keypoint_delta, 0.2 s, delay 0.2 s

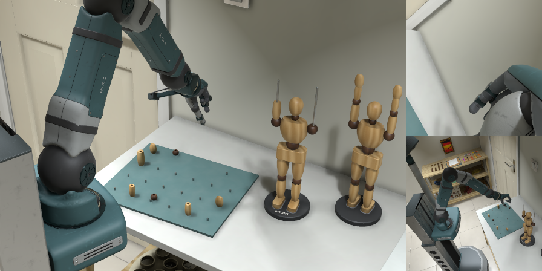R 6 947 1594, 29 96 6, 23 -13 97, 22, tips 15 21 125, 15 73 126, 6 43 74. Camera 1194, 0 54 84, 100 0 0

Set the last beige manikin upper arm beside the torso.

R446546537437510508451509513t500500500i500500500m500500500
